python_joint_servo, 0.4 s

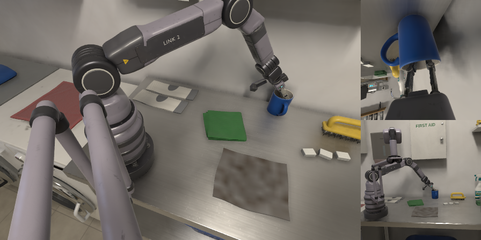R joints 1 70 71 -93 11 -74, 671 -44 86, 62 -19 -76, 30 96 0, 20. Camera 14 -426 569, 30 64 -71, 91 -42 0
arm.servo_j([0.012, 1.219, 1.244, -1.629, 0.184, -1.288])
arm.gripper.move(0.020)

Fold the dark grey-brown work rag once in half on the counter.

arm.servo_j([0.011, 1.162, 1.298, -1.614, 0.184, -1.303])
